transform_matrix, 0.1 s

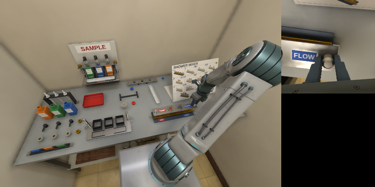R 374 -344 96, 0 0 -100, 22 -98 0, 24. Base. Head -12 49. Camera 1 134 736, 65 -13 -75, -20 -98 0
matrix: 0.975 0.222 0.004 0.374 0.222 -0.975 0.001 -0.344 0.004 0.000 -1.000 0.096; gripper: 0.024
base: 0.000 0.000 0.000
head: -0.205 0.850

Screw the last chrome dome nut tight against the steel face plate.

matrix: 0.965 -0.262 -0.004 0.373 -0.262 -0.965 0.003 -0.344 -0.004 -0.002 -1.000 0.096; gripper: 0.000
